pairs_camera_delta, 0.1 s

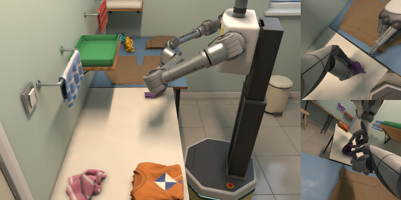R 99 -174 1893, -11 95 31, -35 25 -90, 0, tips 27 85 102, 31 119 131, 5 43 70, -11 41 63. L 74 -105 1752, 29 83 48, 92 -10 -39, 0, tips 17 -39 134, 18 -61 135, 7 -48 67, -11 -47 60. Base. Camera 984, -1 -82 -57

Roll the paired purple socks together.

R: position x=+0 y=+0 z=+0 thumb thumb_x=+0 thumb_y=+1 thumb_z=+0 middle middle_x=+0 middle_y=+0 middle_z=-1 ring ring_x=+0 ring_y=+0 ring_z=+1 | L: position x=-6 y=-1 z=-1 rotation rx=-1.6 ry=+0.7 rz=-6.3 thumb thumb_x=+1 thumb_y=-12 thumb_z=-3 index index_x=+2 index_y=+10 index_z=-3 middle middle_x=+0 middle_y=+0 middle_z=+0 ring ring_x=+0 ring_y=+0 ring_z=+0 | base forward=+0 left=+0 turn_left=+0.0
